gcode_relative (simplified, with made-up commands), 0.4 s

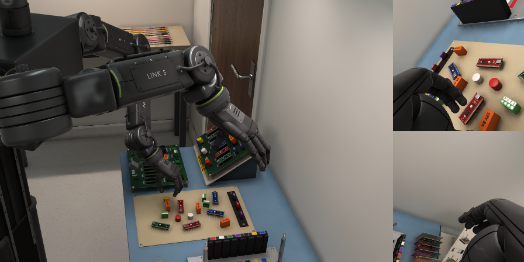R 560 -100 502, 0 0 -100, 100 0 0, 81, tips 13 -10 103, 18 89 104, 3 90 105, -11 90 102, -24 88 86. L 309 263 65, 0 -1 -100, -100 -2 0, 31, tips 12 -17 105, 20 -62 106, 5 -61 106, -9 -34 55, -18 -33 50. Base. Camera 640 -829 1020, -19 82 -54, 97 24 3

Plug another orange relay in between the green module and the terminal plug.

T1 G91 G1 X0.1 Y-0.4 Z0.0
T2 G91 G1 X0.9 Y-4.9 Z-8.4 A0.0 B0.1 C15.8 S31.2
T2 M100 (little) -0.1 1.1 1.1
